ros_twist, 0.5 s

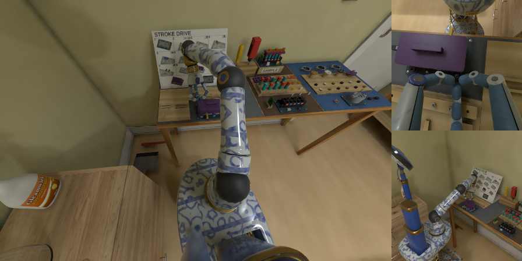R 529 -21 32, -52 -8 -85, 44 83 -35, 10, tips 0 -13 133, 11 7 133, -11 6 132. Base. Head -14 57. Camera 8 134 562, 52 -13 -84, -25 -97 0

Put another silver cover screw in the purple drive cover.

twist: {linear: {x: 0.059, y: -0.055, z: 0.075}, angular: {x: 0.08, y: -0.35, z: -0.22}}
gripper: {position: 0.016}
thumb: {thumb_x: 0.000, thumb_y: -0.005, thumb_z: 0.000}
index: {index_x: 0.004, index_y: 0.002, index_z: 0.000}
middle: {middle_x: -0.005, middle_y: 0.004, middle_z: 0.001}
cmd_vel: {linear: {x: 0.000, y: 0.000}, angular: {z: 0.000}}
head: {pan: 0.00, tilt: 0.00}
